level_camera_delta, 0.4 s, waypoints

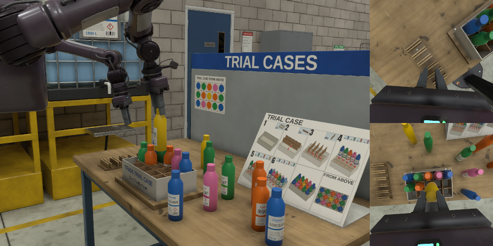R -88 176 1134, 17 98 11, 57 0 -82, 25. L -251 273 1423, 21 98 -3, -14 0 -99, 18. Base. Camera 1290, 0 19 98, 100 -1 0

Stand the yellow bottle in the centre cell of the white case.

R489522514501500500495 L500500499 B500500500
